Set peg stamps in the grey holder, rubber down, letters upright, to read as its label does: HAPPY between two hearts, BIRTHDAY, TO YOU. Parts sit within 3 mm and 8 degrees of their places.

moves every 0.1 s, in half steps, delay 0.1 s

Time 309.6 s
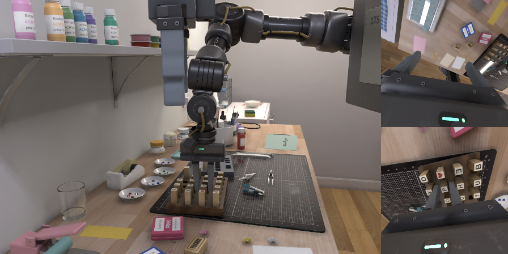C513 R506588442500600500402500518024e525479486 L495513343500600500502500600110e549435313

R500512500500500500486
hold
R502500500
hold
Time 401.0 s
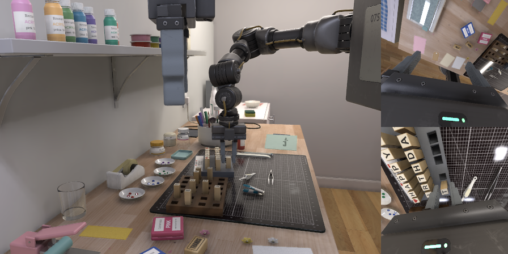C513 R530588501500600500600500493024e553489549 L495513343500600500502500600110e549434312

R489448472500472500500e482462478
R479462452500444500500e465466463
R475480441502416500500e453478445
R473492435502398500500e451488441
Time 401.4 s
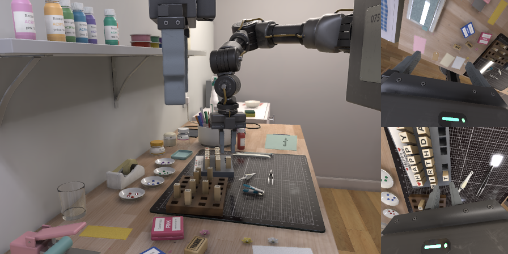C513 R528578496500600500599501513024e550482546 L495513343500600500502500600110e549434312

R471498433500392500500e453488439
R471498433498394500500
R473500433500392500500
R473500433500392500500
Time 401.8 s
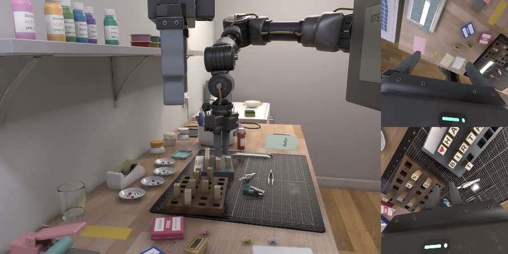C513 R522577483500600500565500576024e541479533 L495513343500600500502500600110e549434312

R471500433500392500500
R471500433500392500500e469484433
R471500433498390502500e470482425
R473500435498392502500
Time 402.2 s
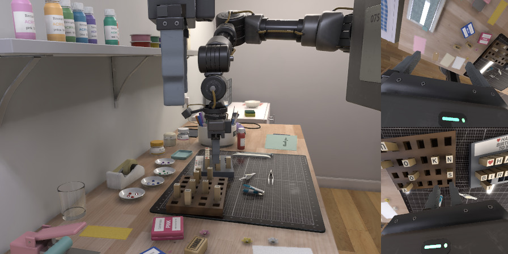C513 R516577469501600500494500600024e533478519 L495513343500600500502500600110e549435312

R473500437500392500500
R475506441500392500500
R477508448498392500500
R485514462498404502500
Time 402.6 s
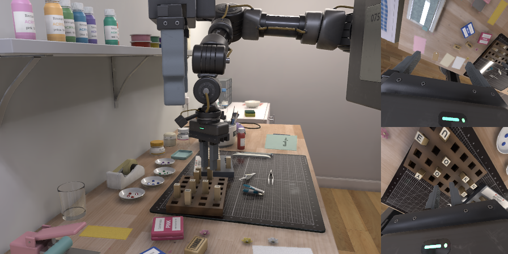C513 R510578456500600500427500568024e528475504 L495513343500600500502500600110e549434312

R492516478500426502500
R496514490500454500500
R498508498500480500500
R500504500
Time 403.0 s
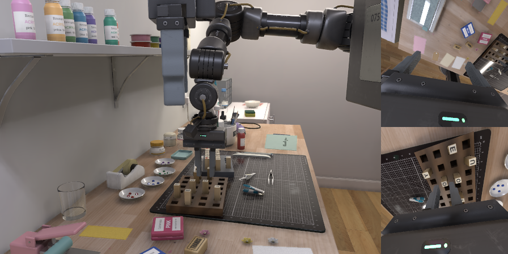C513 R508581450500600500402500521024e527476497 L495513343500600500502500600110e549434312

hold
hold
hold
R500516500e500504498
